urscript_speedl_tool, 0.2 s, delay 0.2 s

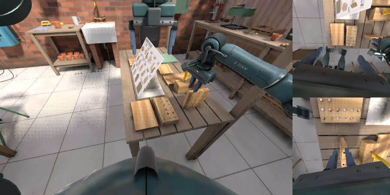R 235 330 412, 1 100 10, -44 -8 90, 23. L 20 134 373, 0 100 0, 100 0 0, 110. Base. Head 0 44. Camera 502, 0 69 72, 100 0 0

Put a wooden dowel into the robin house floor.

speedl(in_tool([0.164, 0.001, 0.121, 0.14, 0.14, -0.50]), a=5) # right
rq_move(201) # right
speedl(in_tool([0.000, 0.000, 0.000, 0.00, 0.00, 0.00]), a=5) # left
rq_move(0) # left
set_base([0.000, 0.000, 0.00])
set_head([0.00, 0.00])
